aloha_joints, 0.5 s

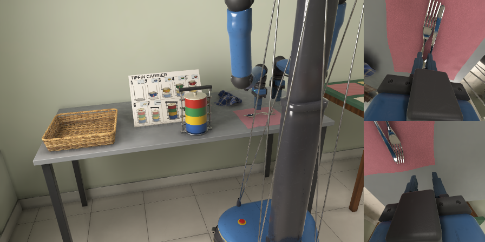R joints -3 0 95 0 -94 -86, 434 -196 72, 0 0 -100, 100 -1 0, 40. L joints -42 6 83 0 -90 -49, 374 -47 53, 0 0 -100, -100 1 0, 14. Torso joints 806. Base. Camera -1108 702 715, 89 -17 -42, -21 -98 -4
[-0.728, 0.110, 1.457, -0.001, -1.566, -0.856, 0.14, -0.058, -0.005, 1.653, -0.002, -1.646, -1.499, 0.43, 0.806, 0.000, 0.000, 0.000]

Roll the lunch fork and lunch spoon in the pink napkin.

[-0.547, 0.175, 1.332, 0.001, -1.507, -1.036, 0.42, -0.186, 0.031, 1.510, -0.002, -1.540, -1.371, 0.43, 0.806, 0.000, 0.000, 0.000]
